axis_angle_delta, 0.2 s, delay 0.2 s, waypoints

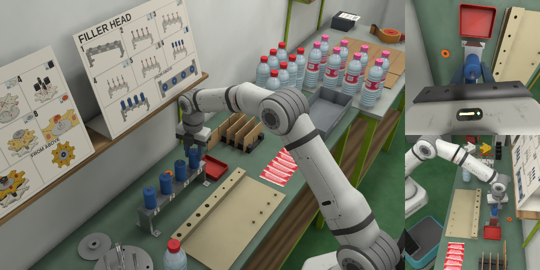R 342 -575 145, 0 0 -100, -74 67 0, 38. Base. Camera 589 449 1084, -21 -75 -63, -96 27 -1

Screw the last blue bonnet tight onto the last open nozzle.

position: -0.1 -0.1 0.0; rotation: 0.00 0.00 -1.00 34.0; gripper: 0.0
base: 0.1 0.0 0.0
